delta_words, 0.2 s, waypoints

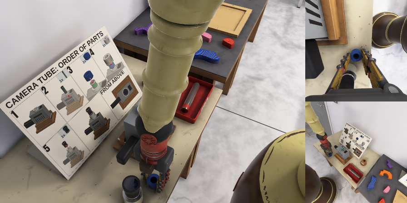R 4 728 326, 0 100 0, 87 0 -49, 39. Camera 756, 0 75 66, 100 0 0

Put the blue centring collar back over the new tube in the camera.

R right 0 close 9
